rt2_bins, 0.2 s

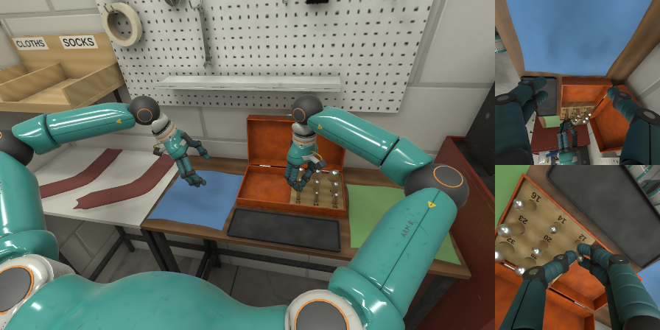R 534 -200 91, 0 2 -100, -65 76 1, 1, tips 0 -10 146, 12 8 147, -12 8 147. L 531 92 132, 18 -42 -89, 98 8 16, 90, tips 0 54 146, 12 -53 147, -12 -53 147. Base. Camera -34 -179 596, 77 18 -61, 17 -98 -7

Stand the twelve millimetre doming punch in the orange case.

0 128 128 125 128 129 128 255 128 128 128 128 128 128 128 128 128 128 128 128 128 128 128 73 128 128 128 128 128 128 128 128 128 128 128 128
